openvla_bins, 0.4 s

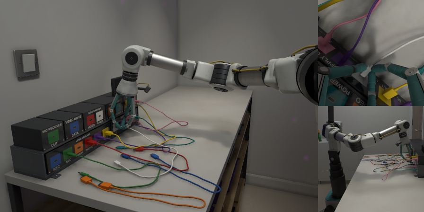R -155 84 1053, -20 92 34, -20 31 -93, 7, tips 0 -16 198, 8 2 197, -4 4 199. Base. Camera 393, -1 -97 -25

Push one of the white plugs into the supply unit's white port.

132 128 126 128 128 128 0 127 120 130 135 133 131 126 135 129 128 128 128
